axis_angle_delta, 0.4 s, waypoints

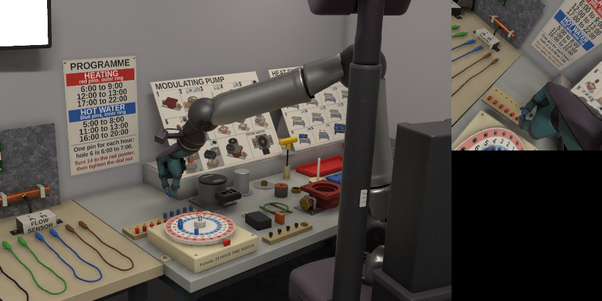R 387 377 115, 0 0 -100, 93 36 0, 0, tips 15 36 124, 16 56 126, 7 44 64, -9 41 57, -21 41 52. Base. Camera -823 703 585, 89 -35 -28, -36 -93 1

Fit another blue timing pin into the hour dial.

position: -9.5 -2.4 -0.1; rotation: -0.01 -0.01 -1.00 18.5; thumb: 0.1 1.1 -0.4; index: 0.2 -1.2 -0.5; middle: 0.0 0.1 -0.2; ring: -0.1 0.1 -0.1; little: 0.0 0.0 0.0
base: 0.0 0.0 0.0
